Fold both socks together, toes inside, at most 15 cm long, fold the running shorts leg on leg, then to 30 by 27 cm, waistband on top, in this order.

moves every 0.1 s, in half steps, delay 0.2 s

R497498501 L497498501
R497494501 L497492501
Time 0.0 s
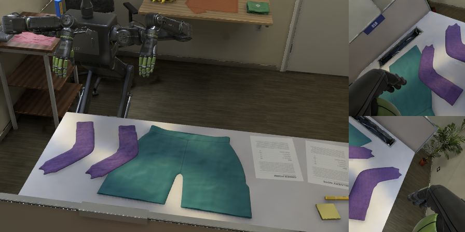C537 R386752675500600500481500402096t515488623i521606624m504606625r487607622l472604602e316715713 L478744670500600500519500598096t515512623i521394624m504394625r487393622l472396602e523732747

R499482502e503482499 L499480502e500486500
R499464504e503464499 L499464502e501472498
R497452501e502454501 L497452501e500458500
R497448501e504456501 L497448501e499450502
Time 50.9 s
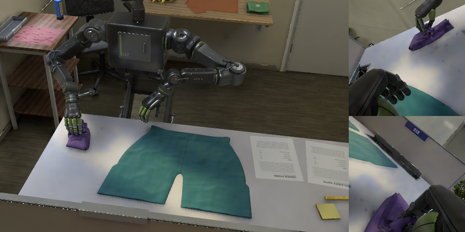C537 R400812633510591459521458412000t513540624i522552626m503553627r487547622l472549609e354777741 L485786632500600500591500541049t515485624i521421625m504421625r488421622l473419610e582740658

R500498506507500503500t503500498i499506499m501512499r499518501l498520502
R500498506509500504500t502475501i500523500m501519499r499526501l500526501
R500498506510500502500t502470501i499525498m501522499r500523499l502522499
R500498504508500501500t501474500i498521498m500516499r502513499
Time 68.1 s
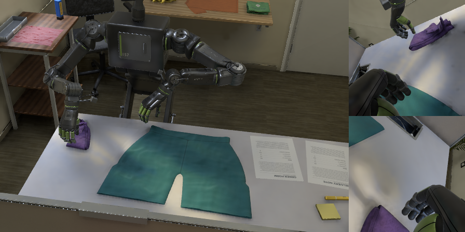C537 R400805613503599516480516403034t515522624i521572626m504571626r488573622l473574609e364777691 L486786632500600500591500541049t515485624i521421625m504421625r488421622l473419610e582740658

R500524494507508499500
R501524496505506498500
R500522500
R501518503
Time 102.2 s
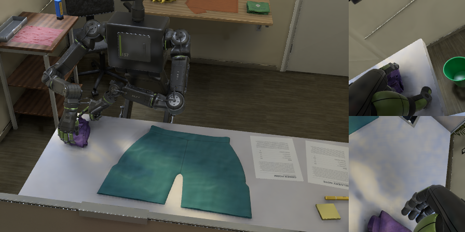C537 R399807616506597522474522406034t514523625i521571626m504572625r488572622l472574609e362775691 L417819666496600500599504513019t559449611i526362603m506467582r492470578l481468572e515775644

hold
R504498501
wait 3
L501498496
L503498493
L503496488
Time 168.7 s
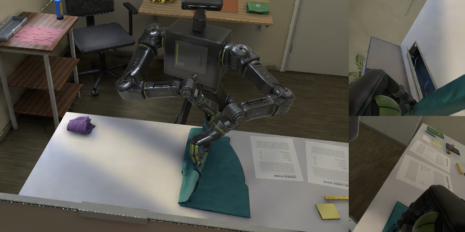C537 R555790637504598520598500482000t513539625i521548625m503551626r487547622l472549609e458759650 L535765534493590457600507499000t514453623i523444627m504455624r487453622l472451609e621732597

hold
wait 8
L499492504
L497488503
R499496502 L496484505
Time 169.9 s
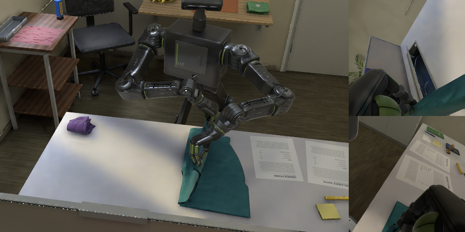C537 R555790637504598521598500482000t513539625i521548625m503551626r487547622l472549609e458759650 L535765534493590457600507500000t514453623i523444627m504455624r487453622l472451609e621732597

L496484505e497488497
R501496503 L493482506
R500494504 L493480506
L491480505
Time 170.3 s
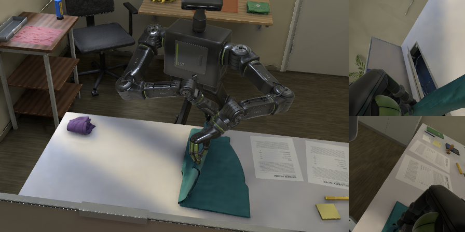C537 R555790637504598521598500482000t513539625i521548625m503551626r487547622l472549609e459759650 L534762534493590457600507500000t514453623i523444627m504455624r487453622l472451609e620730597

R499496502 L490482504
L490484504
R501496503 L489486506
L489488506
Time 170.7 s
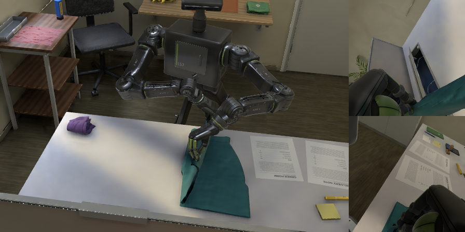C537 R555789637504598520598500482000t513539625i521548625m503551626r487547622l472549609e459758649 L533758535493590457600507500000t514453623i523444627m504455624r487453622l472451609e619729596

L491490505
L497492503
hold
hold
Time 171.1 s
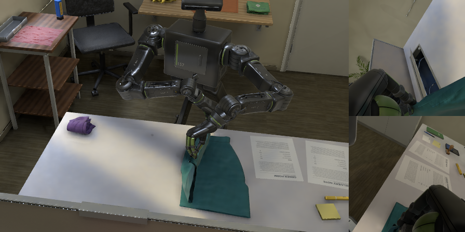C537 R555789637504598520598500482000t513539625i521548625m503551626r487547622l472549609e459758649 L531757536493590457600507499000t514453623i523444627m504455624r487453622l472451609e618728596

hold
hold
hold
hold
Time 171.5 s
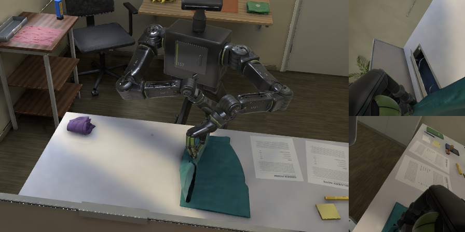C537 R555789637504598520598500482000t513539625i521548625m503551626r487547622l472549609e459758649 L531757536493590457600507499000t514453623i523444627m504455623r487453622l472451609e618728596

hold
hold
R494494504 L490494504
R490490504 L481492505
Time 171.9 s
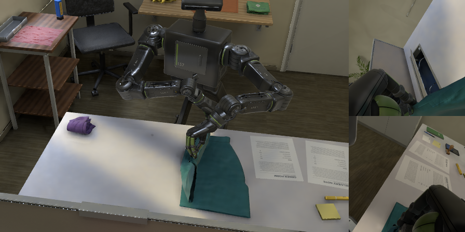C537 R555789637504598520598500482000t513539625i521548625m503551626r487547622l472549609e459758649 L531757536493590457600507499000t514453623i523444627m504455623r487453622l472451609e618728596

R485488505 L474492507
R481488505 L469492507
R480488507 L467492506
R477488508 L465492507
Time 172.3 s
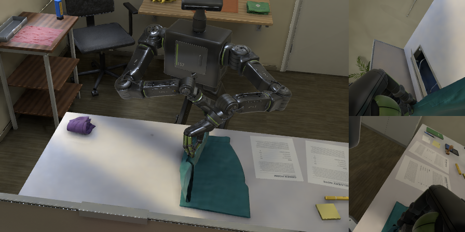C537 R552787638504598520598500482000t513539625i521548625m503551626r487547622l472549609e456757650 L526756536493590458600507499000t514453623i523444627m504455623r487453622l472451609e614728594

R477490508 L464496509
R476494505 L464498509
R476496505 L467500506
R480496507 L469502507
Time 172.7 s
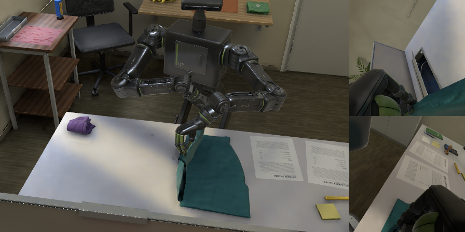C537 R548785638504598520598500482000t513539625i521548625m503551626r487547622l472549609e452757652 L519756537493590458600507500000t514453623i523444627m504455623r487453622l472451609e609728592

R483496506 L474504507
R487498506 L481504505
R491502505 L490508503
R497506503 L497512503
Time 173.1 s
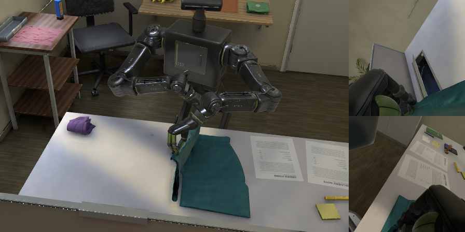C537 R543785639504598520598500482000t513539625i521548625m503551626r487547622l472549609e449756654 L513757538493590458600507500000t514453623i523444627m504455623r487453622l472451609e605728591

R501508503 L501516503
R501508503 L504518501e506504502
R501508503 L504520501
R501510503 L504520501
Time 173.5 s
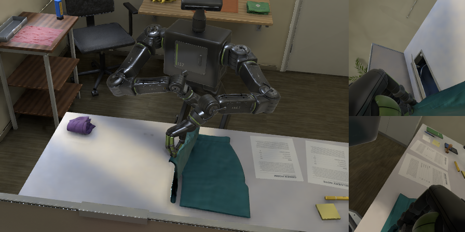C537 R543786639504598521598500482000t513539625i521548625m503551626r487547622l472549609e448757655 L513760538493590458600507499000t514453623i523444627m504455623r487453622l472451609e605730592

R503512503 L506524500
R504510501 L509524499
R504508501 L511524500
R506510502498500499500 L513524501
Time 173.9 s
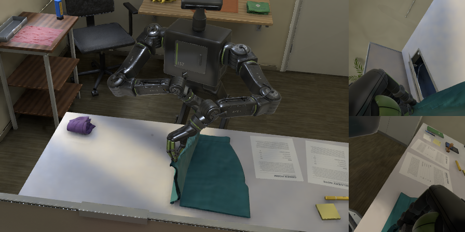C537 R544789639503598521598500482000t513539625i521548625m503551626r487547622l472549609e449758655 L514766538493590457600507499000t514453623i523444627m504455623r487453622l472451609e607732592

R508510501 L515526500
R508510501497500501500 L520526499
R508512501 L524526499
R510512502498500499500 L527526498
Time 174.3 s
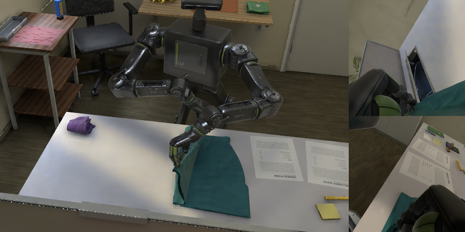C537 R545791639504598520598500482000t513539625i521548625m503551626r487547622l472549609e450760655 L517772537493590457600507499000t514453623i523444627m504455623r487453622l472451609e610735593

R513510501496500499500 L527526498
R513510501496500500500 L529526499
R513512501 L527526498
R513512501 L529526497
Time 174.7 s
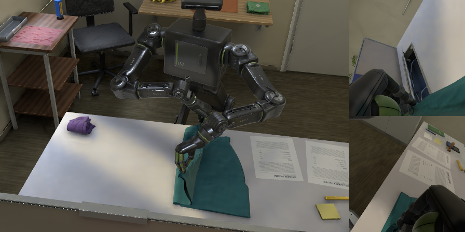C537 R548795638503598517598500483000t513539625i521548625m503551626r487547622l472549609e453761655 L524779536493590457600507499000t514453623i523444627m504455623r487453622l472451609e614738595

R513512501498500499500 L532526496
R513512501 L532526496
R514512502497500501500 L532526496
R515512500 L533526498501500503500e519504507
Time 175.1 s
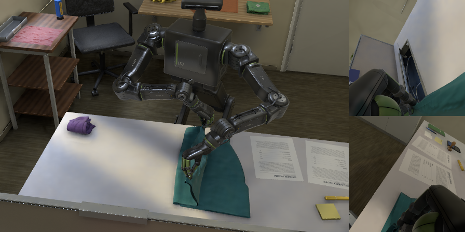C537 R551798638503599516598500483000t513539625i521548625m503551626r487547622l472549609e455763654 L531786534493590457600507499000t514453623i523444627m504455623r487453622l472451609e618740598

R517510500498500499500 L536524497
R517510500 L536524495499500502500
R515510500498502499500 L536522495499500502500
R515512500496500500500 L536524495
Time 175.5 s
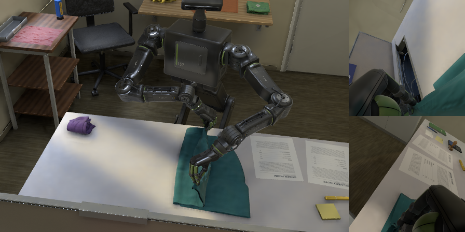C537 R555801637503599515599500483000t513539625i521548625m503551626r487547622l472549609e459765653 L538791533492590458600509500000t514453623i523444627m504455623r487453622l472451609e623742600

R514510502 L536522497499500502500
R514510502 L536522497
R513510499498502499500 L536520495501500503500
R513510499496502500500 L536520495
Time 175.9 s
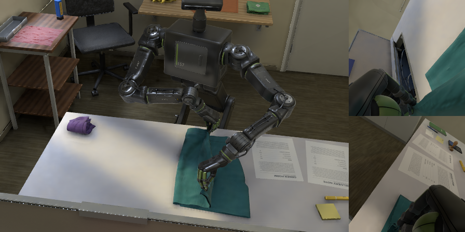C537 R558803637502599514599500483000t513539625i521548625m503551626r487547622l472549609e462766653 L546797532491590458599510499000t514453623i523444627m504455623r487453622l472451609e627744603

R514510502 L534520496499500502500
R514510503497500501500 L534520496
R512508503496500500500 L536520497499500502500
R513508501 L536516497
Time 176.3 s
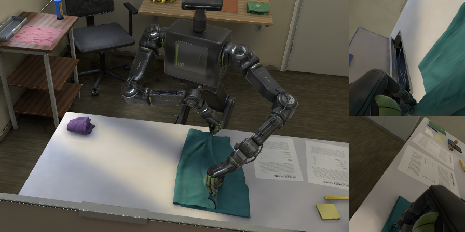C537 R561806636502599512598500482000t513539625i521548625m503551626r487547622l472549609e465767652 L554802531489590458599512499000t514453623i523444627m504455623r487453622l472451609e630746606

R513508501498500499500 L534516496499500502500
R511506500498500499500 L532514496
R508506501496500500500 L532512496501500503500
R508506501 L531510498
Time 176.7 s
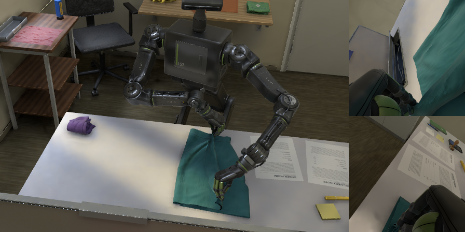C537 R565809636502600510598500482000t513539625i521548625m503551626r487547622l472549609e467768652 L563807529488590457599513499000t514453623i523444627m504455623r487453622l472451609e632748608

R510506502 L531510498499500502500
R508504501498500499500 L531508498
R506504502 L529508497499500502500
R506504502497500501500 L527506498e503500503
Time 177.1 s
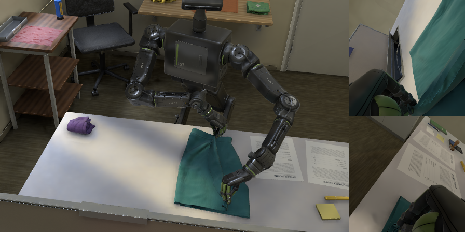C537 R567810635502600508598500482000t513539625i521548625m503551626r487547622l472549609e469769652 L570810528487590458599515499000t514453623i523444627m504455623r487453622l472451609e633750610

R506504502497500501500 L524506499
R506502502 L525504497499500502500
R504502501498500499500 L522504500
R504502501 L520502499
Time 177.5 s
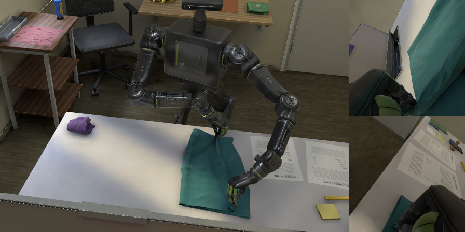C537 R568811635501600507598500482000t513539625i521548625m503551626r487547622l472549609e470769652 L576812527486589458599516499000t514453623i523444627m504455623r487453622l472451609e634750610

R504502501497500501500 L518500499499500502500
L515500500
R501500503 L508500501
hold
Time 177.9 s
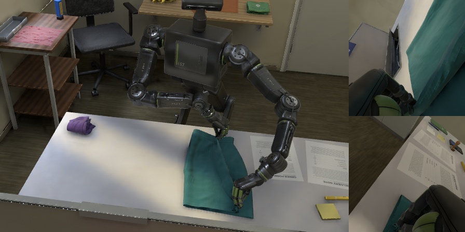C537 R569812635501600505598500483000t513539625i521548625m503551626r487547622l472549609e471769652 L580813526484589457598517499000t514452623i523444627m504455623r487453622l472451609e634751611

hold
Lt508459470
Rt510549468i496474485m502484491 Lt508459471i494535482
R499500502t507535481i498485492m501493495r499507501l498506501 L499498502t505473483i496524489m501501498r499493501l498493501
R501502503t503504496i499509500m500512499r499517501l498519502 L499500502t502503498i498500497m499483502r499485501l498484502
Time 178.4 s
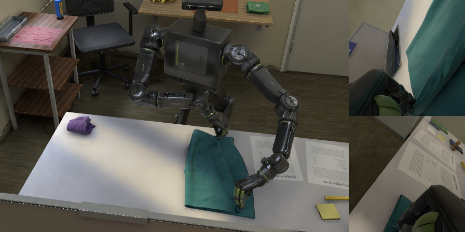C537 R569812635501600505598500482000t513539625i521548625m503551626r487547622l472549609e472770652 L581813526484589457599517499000t514452623i523444627m504455623r487453622l472451609e634751611

R501504503t503481500i500525501m501519500r500525500l500526500 L501502503t501528502i499483499m499475503r500478500l500473500
Rt503475501m501523500r500518499 L501502503t501534503i498482498m499475502r500478500
R502502501t502476501i500520499r501510499 L501500503t500529502i499483499m501484500r501487499l502489498
Rt500491500i500508499m500507500r501506499l501505499 L501500503t500511500i499494499r501493499l501496499
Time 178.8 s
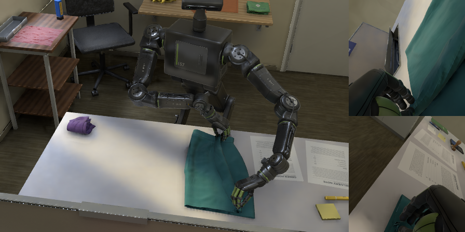C537 R569813635501600505598500482036t515521625i521571626m504574625r487572622l472575610e472770652 L581814526484589457599517499035t515478624i521427626m503428626r487427622l471424610e634752611

R501500503i500503500m500501500 L501500503t500501500
R504500501t500501500m500499500 L502500501
R504500501t500501500i500499500 L504498501
R504500501 L504498501
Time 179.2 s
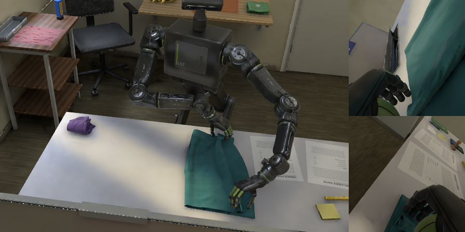C537 R570814635501600505598500482045t515517624i521577626m504577625r488576621l472579609e473770652 L582814526484589457599517499044t515483624i521423625m504424625r488423621l472422609e634752611

R506500500 L506498502
R506500500 L506498502
R506500500 L506498502
R508500501e513510505 L506498500
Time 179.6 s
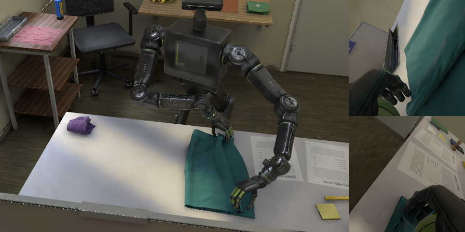C537 R571814635501600505598500482044t515517624i521576625m504576625r488576621l472579609e474770652 L583815526484589457599517499044t515483624i521423625m504424625r488423621l472422609e634752611

R510498502e516516509 L506498500
R511498500e517514507 L506498500
R509498499e514508503 L508498501
R509498499 L508496501
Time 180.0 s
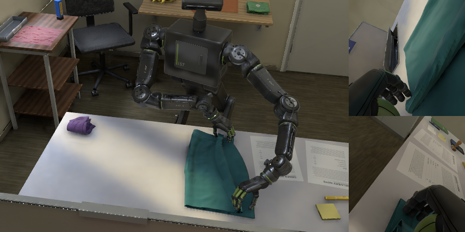C537 R574815634501600505598500482044t515517624i521576625m504576625r488576621l472579609e477773653 L585815525484589457599517499044t515483624i521423625m504424625r488423621l472422609e634753611

hold
hold
hold
Re499490491
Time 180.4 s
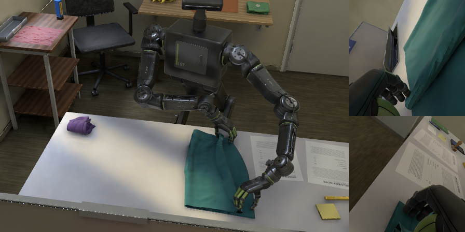C537 R575815634500600505598500482044t515517624i521576625m504576625r488576621l472579609e478773653 L586815525484589457599517499044t515483624i521423625m504424625r488423621l472422609e634753611

Re496470479
Re492456471
Re496450468
Re497450471
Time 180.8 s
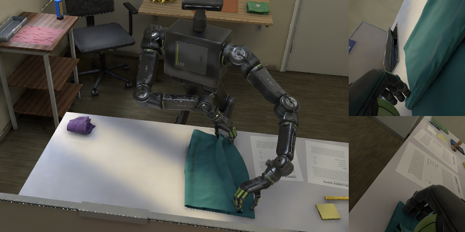C537 R575815634501600505598500482044t515517624i521576625m504576625r488576621l472579609e477768650 L586815525484589457599517499044t515483624i521423625m504424625r488423621l472422609e634752611

R504498501499500497500e504464480
R510498502e509480489 L499494504
R513498499500502496500e513494494 L499492504
R516498498500502496500 L499492502501500498500
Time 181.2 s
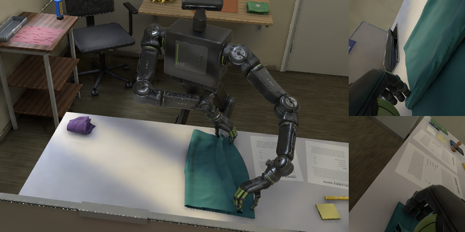C537 R577815634502600505598499482044t515517624i521576625m504576625r488576621l472579609e477760645 L586815525484589457599517499044t515483624i521423625m504424625r488423621l472422609e634752611

R517500496500500496500 L499490502
R517498496498500495500 L499490504501500498500
R517498494499502493500 L499492504
R517498494499504493500 L499492502499500497500
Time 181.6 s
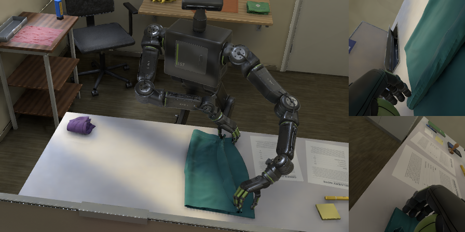C537 R580815632505600504598496482044t515517624i521576625m504576625r488576621l472579609e479761645 L586814525485589458599516499044t515483624i521423625m504424625r488423621l472422609e634751611

R516498492499504493500 L499490502
R515498491499504493500 L499490504499500497500
R513498490497504492500 L497490503
R510498487497504492500 L497490503501500496500
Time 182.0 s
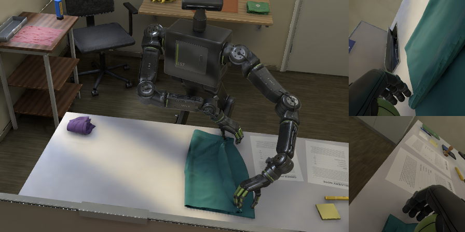C537 R584815630511599503597490479044t515517624i521576625m504576625r488576621l472579609e481762646 L586812525487590457599514499044t515483624i521423625m504424625r488423621l472422609e635750611

R508496480497506492500 L499490504
R507496477495506491500 L499490504499500497500
R506496474495508491500 L499492504499500497500
R503496471494510493500t499501500 L497494501500500496500
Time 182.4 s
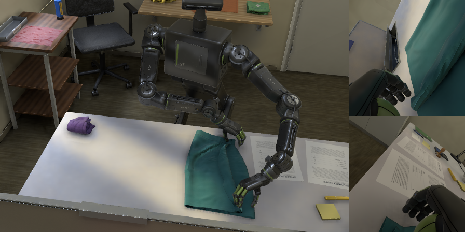C537 R587814625517598499595483475044t515517624i521576625m504576625r488576621l472579609e482764647 L585811525489590458599512499044t515483624i521423625m504424625r488423621l472422609e635749611

R503496471494508493500 L497494501
R503498471495508491500 L497494503501500498500
R503498471495508491500 L497494503499500497500
R503496471496508494500 L497494503499500497500
